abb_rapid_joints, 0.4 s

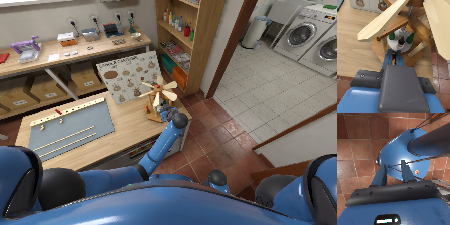R joints 1 -46 132 0 -107 -39, 83 -215 667, -35 1 -94, -58 79 22, 40. L joints -41 12 114 -51 -100 48, 524 52 889, 68 42 -60, 49 -87 -5, 12. Torso joints 549. Base. Camera 103 2 1465, 58 2 -82, 3 -100 0
T_ROB_R: MoveAbsJ [0.6,-45.9,132.1,0.2,-106.6,-38.7], vmax, fine, tool0;
T_ROB_R: g_MoveTo 40.0;
T_ROB_L: MoveAbsJ [-41.3,11.9,114.3,-50.6,-99.6,47.6], vmax, fine, tool0;
T_ROB_L: g_MoveTo 12.5;
Set_torso [549.1];
Set_base [0.0,0.0,0.0];

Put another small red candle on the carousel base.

T_ROB_R: MoveAbsJ [0.7,-45.8,132.1,0.1,-106.6,-38.9], vmax, fine, tool0;
T_ROB_L: MoveAbsJ [-41.2,14.5,110.9,-47.5,-99.0,51.2], vmax, fine, tool0;
T_ROB_L: g_MoveTo 0.3;
Set_base [0.0,0.1,0.0];
